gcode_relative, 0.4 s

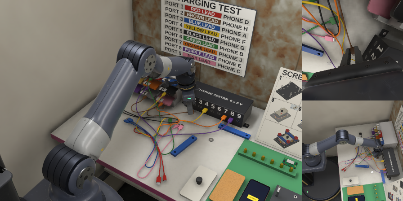R 683 -42 44, 8 -13 -99, 81 58 -1, 15. Base. Camera -325 -537 980, 65 44 -62, 55 -83 -2

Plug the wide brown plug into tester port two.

G91 G1 X7.1 Y4.4 Z4.6 A-0.1 B0.1 C25.3 S0.0
